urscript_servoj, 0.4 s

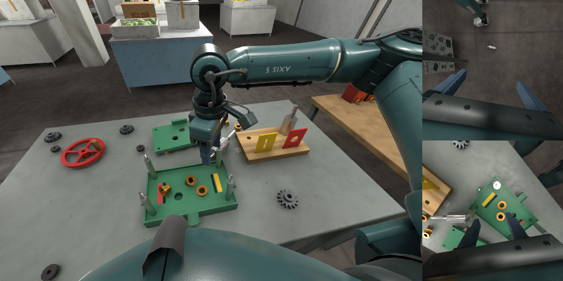R joints 102 29 -94 112 -79 89 26, 380 -73 997, -2 -2 -100, -83 56 1, 56. L joints 93 128 -115 62 101 -87 7, -60 692 832, -9 -29 -95, -96 26 1, 110. Torso joints 379. Base. Head -12 45. Camera 109 -16 1309, 70 -14 -70, -20 -98 0
servoj([1.7787, 0.5113, -1.6336, 1.9557, -1.3709, 1.5609, 0.4566]) # right
rq_move(126) # right
servoj([1.6303, 2.2417, -2.0131, 1.0752, 1.7552, -1.5103, 0.1141]) # left
rq_move(0) # left
set_torso([0.379])
set_base([0.000, 0.000, 0.0000])
set_head([-0.2017, 0.7802])

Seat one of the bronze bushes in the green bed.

servoj([1.6296, 0.3312, -1.7131, 1.8102, -1.5336, 1.4499, 0.2653]) # right
servoj([1.6301, 2.2426, -2.0129, 1.0757, 1.7555, -1.5104, 0.1138]) # left
